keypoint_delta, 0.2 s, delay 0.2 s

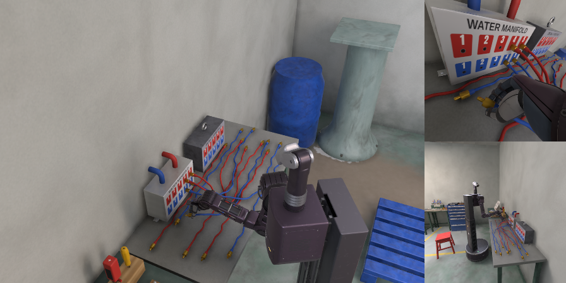R -132 1450 1286, -34 93 -15, -11 12 99, 12, tips 13 26 105, 20 52 106, 5 50 106, -8 36 47, -18 36 43. Base. Camera 1508, -2 62 78, 100 3 0

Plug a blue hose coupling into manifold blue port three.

R503505548490502529505501505t502516495i498490497m500493497r500499501l500500500 B500500500
